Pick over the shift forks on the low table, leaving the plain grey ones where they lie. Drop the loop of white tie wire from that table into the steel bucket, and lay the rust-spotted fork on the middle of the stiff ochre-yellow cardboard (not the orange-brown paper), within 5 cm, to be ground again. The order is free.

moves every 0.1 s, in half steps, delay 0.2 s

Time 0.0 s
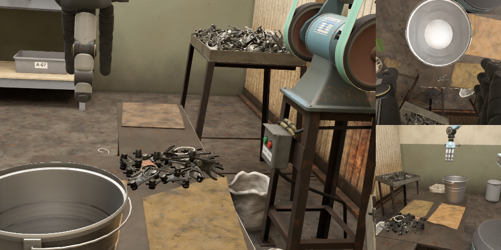C519 R463547442500600501483500599153t500408676i530590678m500590678r470590678e376404464

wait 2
Re506494496
Re509488495
Re511486494
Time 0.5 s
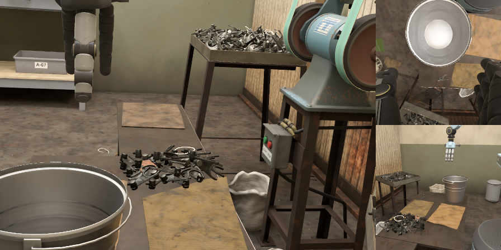C519 R463547442500600501483500599153t500408676i530590678m500590678r470590678e377403464

hold
Re505494498
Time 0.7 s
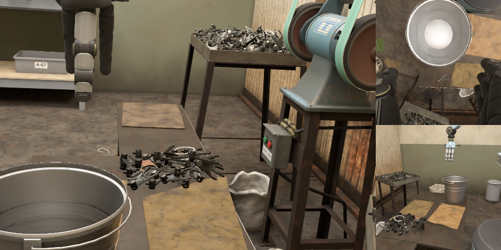C519 R463547442500600501483500599153t500408676i530590678m500590678r470590678e378402464

hold
hold
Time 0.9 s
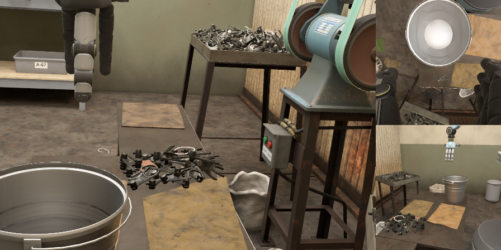C519 R463547442500600501483499599153t500408676i530590678m500590678r470590678e378401463

hold
hold
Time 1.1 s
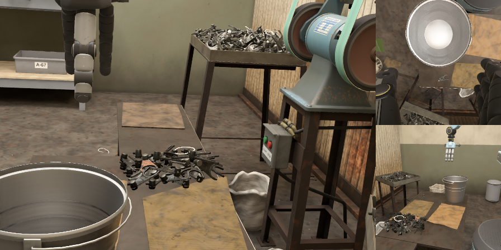C519 R463547442500600501483500599153t500408676i530590678m500590678r470590678e378401463

hold
Ri500505498r500505498
Ri500516492r500516492
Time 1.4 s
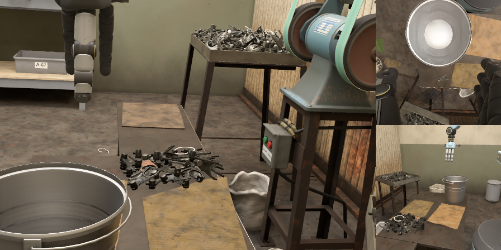C519 R463547442500600501483500599153t500408676i530590678m500590678r470590678e378401463

Ri500522488r500522488
Ri500522486r500522486
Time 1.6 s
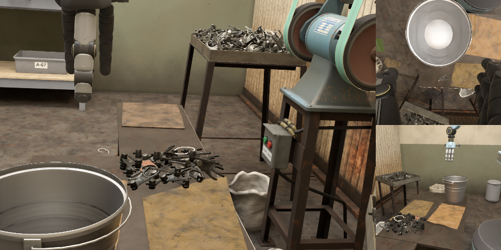C519 R463547442500600501483500599153t500408676i530596676m500590678r470596676e378401463

Ri500516489r500516489
Ri500512491r500512491
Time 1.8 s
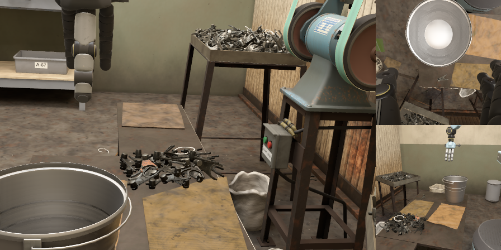C519 R463547442500600501483500599153t500407676i530611667m500590678r470611667e378401463

Ri500508494r500508494
Ri500505496r500505496
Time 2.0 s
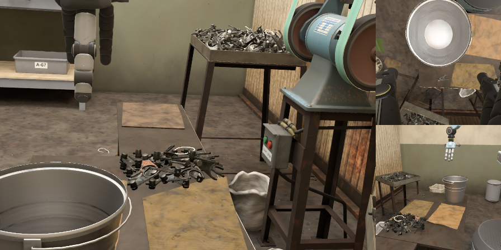C519 R463547442500600501483500599153t500407676i530620661m500590678r470620661e378401463

R500500504t500501500m500499500
R505508524t500505500m500495500
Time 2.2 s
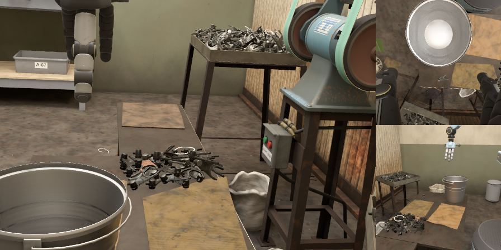C519 R463547442500600501483500599153t500407676i530624658m500590678r470624658e378401463

R509518550499500497500t500508500m500492500
R513528571t500510500m500491500
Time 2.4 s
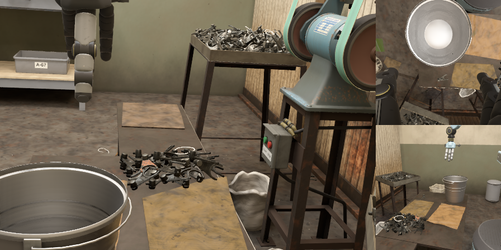C519 R463547444501600501483499599153t500409676i530624657m500588678r470624657e379401464

R516530581497502497500t500510499m500491499
R519534588497502497500t500509499m500490499
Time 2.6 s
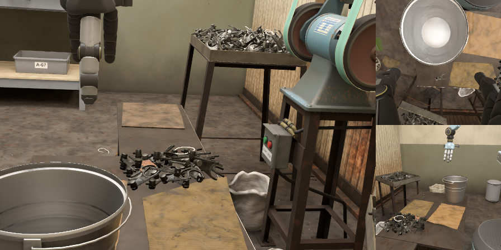C519 R465550451502600500483500599143t500416676i530624657m500581679r470624657e381401467

R518538599497502497500t500507500m500490500
R521542609496504494500t500507500m500490500
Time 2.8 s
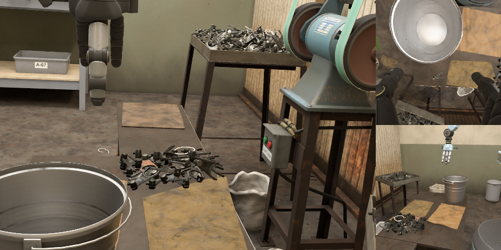C519 R467554461503600499484502599130t500422676i530624657m500575678r470624657e385401472

R522544616496504494500t500507500m500489500
R522542616496502494500t500507500m500489500
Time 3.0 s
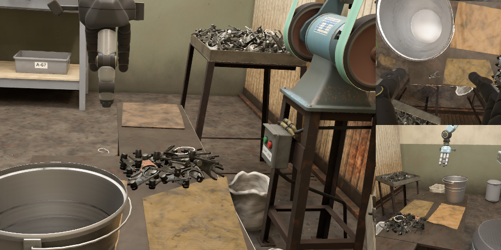C519 R469559473505600497486503599120t500425676i530624657m500569678r470624657e390402479

R522542612497502492500t500507500m500489500
R520540606495504491500t500508500m500489500e538516579
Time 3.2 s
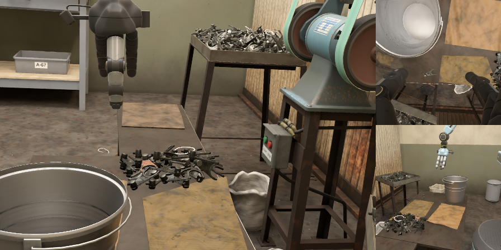C519 R471564485506600496487505599109t500430676i530624657m500562678r470624657e395404487

R519538604494504493500t500508500m500489500e536518585
R519540604496502494500t500509500m500489500e536522585
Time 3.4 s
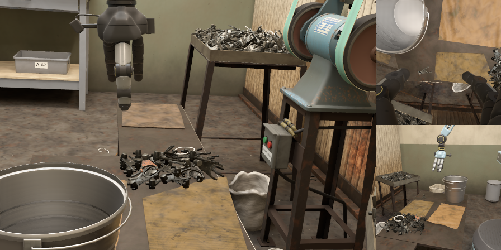C519 R474568497509599494489507599099t500433676i530624657m500555678r470624657e399406496

R522542612495504491500t500509499m500488500e534528578
R524544617495504491500t500509500m500488500e536536570
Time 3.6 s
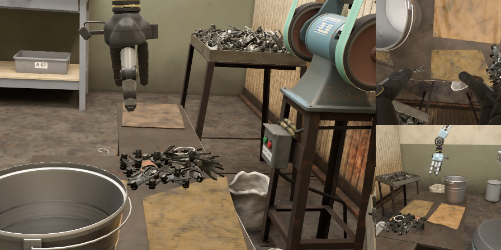C519 R476573508511599492490509599087t500438676i530624657m500548678r470624657e403408505

R524546621495504491500t500509500m500488500e536542568
R523546619493504491500t500509500m500489500e534542573
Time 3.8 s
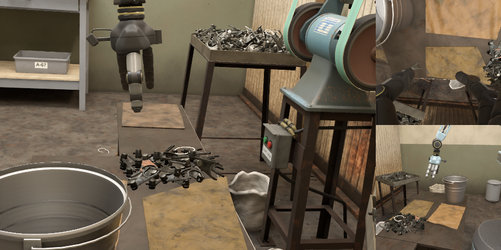C519 R478577521514598490492511599075t500443676i530624657m500541678r470624657e407412513

R521544613496504490500t500510500m500489500e526542592
R521540609496504490500t500511500m500489500e517540607
